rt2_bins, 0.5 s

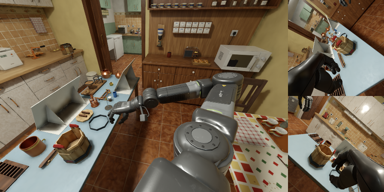R 363 -283 253, 31 21 -93, 76 53 37, 20, tips 15 30 125, 24 65 126, 6 64 126, -10 40 66, -22 39 59. L 446 208 264, 26 -1 -96, -39 92 -11, 19, tips 15 -30 124, 23 -64 125, 6 -64 125, -10 -40 67, -22 -39 60. Base. Head -55 37. Camera 39 -73 687, 46 -65 -60, -81 -58 0

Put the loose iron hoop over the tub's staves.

0 128 128 128 128 128 128 202 128 128 128 128 128 128 128 128 128 128 128 128 128 128 128 128 128 128 128 128 128 205 128 128 128 128 128 128 128 128 128 128 128 128 128 128 128 160 17 170 128 128
